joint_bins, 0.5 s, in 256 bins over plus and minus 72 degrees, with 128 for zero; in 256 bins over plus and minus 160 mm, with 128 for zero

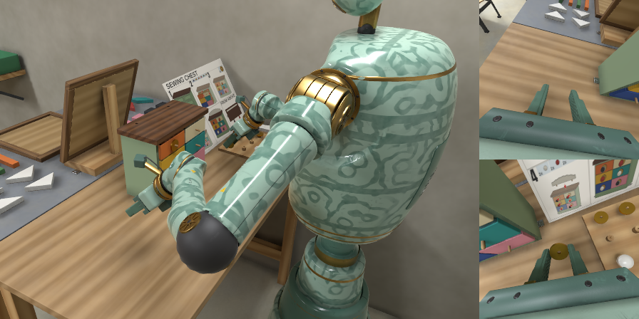R joints 14 15 -30 118 34 -107 -108, 458 -147 101, 59 2 -81, -5 -100 -6, 34. L joints 13 67 -40 129 32 -72 -91, 434 329 125, 71 6 -70, 8 -100 0, 41. Torso joints 416. Base. Camera -162 887 716, 43 -76 -49, -86 -51 5

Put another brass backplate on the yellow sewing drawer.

130 116 90 115 64 157 145 56 128 128 128 128 128 128 128 94 128 128 128 128
